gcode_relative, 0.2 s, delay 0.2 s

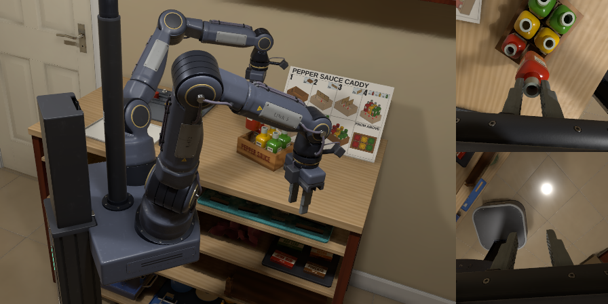R 350 -331 241, 0 0 -100, 0 -100 0, 40. L 558 288 230, 0 1 -100, -60 -80 -1, 22. Base. Camera -283 -1138 962, 40 77 -50, 90 -42 7

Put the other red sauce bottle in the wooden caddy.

T2 G91 G1 X0.4 Y0.2 Z-14.1 A0.0 B0.0 C0.0 S0.0
